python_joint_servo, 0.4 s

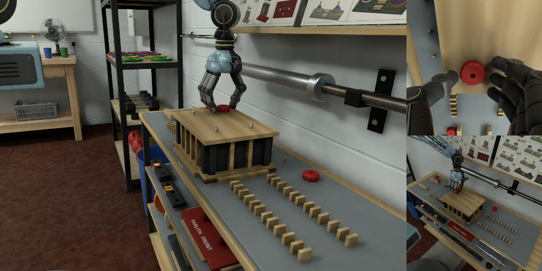R joints -41 55 -51 108 59 49 145, 697 42 161, -1 2 -100, -99 13 1, 52, tips 0 -39 176, 30 36 178, 0 37 178, -30 36 178. Torso joints 584. Camera 180 -799 389, 44 83 -33, 89 -46 1
arm.servo_j([-0.716, 0.958, -0.894, 1.882, 1.032, 0.855, 2.537])
arm.gripper.move(0.052)
arm.move_thumb(0.000, -0.039, 0.176)
arm.move_index(0.030, 0.036, 0.178)
arm.move_middle(0.000, 0.037, 0.178)
arm.move_ring(-0.030, 0.036, 0.178)
torso.move(0.584)

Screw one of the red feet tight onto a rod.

arm.servo_j([-0.615, 0.882, -0.746, 1.869, 0.867, 0.768, 1.871])
arm.gripper.move(0.054)
arm.move_thumb(0.000, -0.040, 0.176)
arm.move_index(0.030, 0.038, 0.178)
arm.move_middle(0.000, 0.038, 0.178)
arm.move_ring(-0.030, 0.038, 0.178)
